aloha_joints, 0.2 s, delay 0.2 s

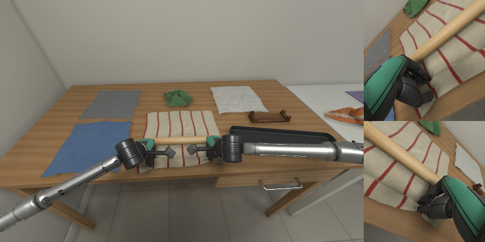R joints 77 49 -104 118 -152 66 -93, 442 -114 876, 0 -1 -100, 100 3 0, 0, tips 15 39 126, 22 49 125, 8 49 126, -13 47 122, -28 49 109. L joints 28 43 -53 121 13 -79 61, 430 121 875, 1 1 -100, -100 -2 -1, 26, tips 15 -24 124, 21 -64 126, 4 -66 125, -12 -65 121, -28 -65 109. Torso joints 324. Base. Head 0 40. Camera 106 0 1386, 73 0 -68, 0 -100 0
[0.487, 0.756, -0.926, 2.112, 0.224, -1.376, 1.066, 0.27, 0.015, -0.024, 0.124, 0.021, -0.064, 0.126, 0.004, -0.066, 0.125, -0.012, -0.065, 0.121, -0.028, -0.065, 0.109, 1.338, 0.850, -1.814, 2.062, -2.649, 1.155, -1.626, 0.00, 0.015, 0.039, 0.126, 0.022, 0.049, 0.125, 0.008, 0.049, 0.126, -0.013, 0.047, 0.122, -0.028, 0.049, 0.109, 0.324, 0.000, 0.000, 0.000, 0.000, 0.701]

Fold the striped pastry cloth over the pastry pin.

[0.492, 0.747, -0.927, 2.091, 0.229, -1.369, 1.059, 0.12, 0.015, -0.031, 0.124, 0.021, -0.056, 0.125, 0.004, -0.059, 0.125, -0.012, -0.058, 0.121, -0.028, -0.057, 0.109, 1.335, 0.848, -1.815, 2.055, -2.650, 1.151, -1.627, 0.00, 0.020, 0.079, 0.105, 0.019, 0.030, 0.117, 0.005, 0.037, 0.120, -0.013, 0.048, 0.122, -0.028, 0.049, 0.109, 0.323, 0.000, 0.000, 0.000, 0.000, 0.700]
